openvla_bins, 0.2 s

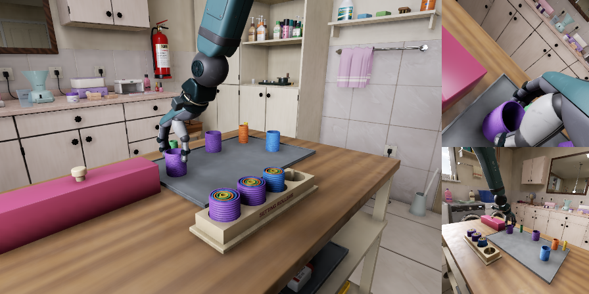R -114 18 659, 1 95 30, -75 -19 64, 48, tips 15 15 125, 24 78 126, 6 78 125. Camera 274, -2 -95 -30

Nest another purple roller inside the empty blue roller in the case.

128 128 128 128 128 128 86 128 129 128 128 126 128 128 126 128
